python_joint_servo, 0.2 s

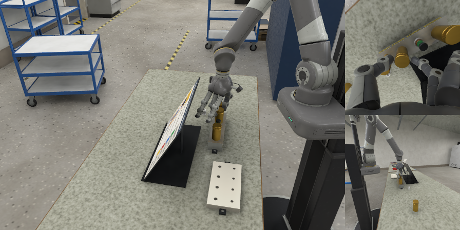R joints 74 25 53 136 -47 39 -45, 389 -159 119, 0 0 -100, 74 68 0, 45, tips 0 -35 176, 30 123 158, 0 33 178, -30 124 157. Torso joints 857. Base. Camera 652 1032 854, -3 -84 -54, -100 5 -2
arm.servo_j([1.290, 0.433, 0.919, 2.372, -0.815, 0.687, -0.787])
arm.gripper.move(0.045)
arm.move_thumb(0.000, -0.035, 0.176)
arm.move_index(0.030, 0.123, 0.158)
arm.move_middle(0.000, 0.033, 0.178)
arm.move_ring(-0.030, 0.124, 0.157)
torso.move(0.857)
base.move(0.000, 0.000, 0.000)

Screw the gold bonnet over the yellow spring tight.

arm.servo_j([1.288, 0.432, 0.918, 2.371, -0.813, 0.687, -0.783])
arm.gripper.move(0.037)
arm.move_thumb(0.000, -0.030, 0.176)
arm.move_index(0.030, 0.125, 0.158)
arm.move_middle(0.000, 0.028, 0.178)
